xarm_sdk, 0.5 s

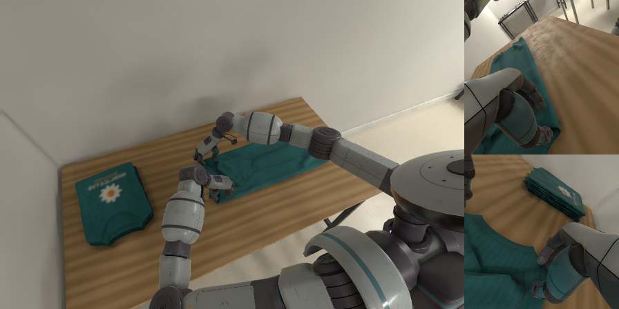R 803 302 37, 0 -2 -100, -1 100 -2, 37, tips 21 29 153, 30 86 155, 6 87 154. L 583 312 40, 0 0 -100, -1 100 0, 36, tips 21 -30 153, 30 -86 155, 6 -86 154. Base. Camera 99 501 1080, 53 -26 -81, -40 -92 3
right.set_servo_cartesian([802.7, 301.7, 36.8, -178.7, 0.0, -179.7])
right.set_gripper_position(262)
right.move_thumb(21.3, 29.5, 152.9)
right.move_index(30.1, 86.5, 154.6)
right.move_middle(5.9, 86.5, 154.2)
left.set_servo_cartesian([583.2, 311.6, 39.7, 179.9, 0.1, -179.4])
left.set_gripper_position(259)
left.move_thumb(21.5, -29.7, 153.3)
left.move_index(30.1, -86.2, 154.8)
left.move_middle(5.6, -86.4, 154.1)
base.move(0.0, 0.0, 0.0)

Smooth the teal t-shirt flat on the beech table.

right.set_servo_cartesian([803.6, 310.2, 34.6, -178.7, 0.0, -179.7])
right.set_gripper_position(261)
right.move_thumb(21.4, 29.4, 152.9)
right.move_middle(5.9, 86.6, 154.2)
left.set_servo_cartesian([582.8, 311.7, 35.9, 179.9, 0.1, -179.4])
left.set_gripper_position(260)
left.move_thumb(21.6, -29.5, 153.3)
left.move_index(30.1, -86.3, 154.8)
left.move_middle(5.6, -86.5, 154.1)
base.move(0.1, 0.1, 0.0)
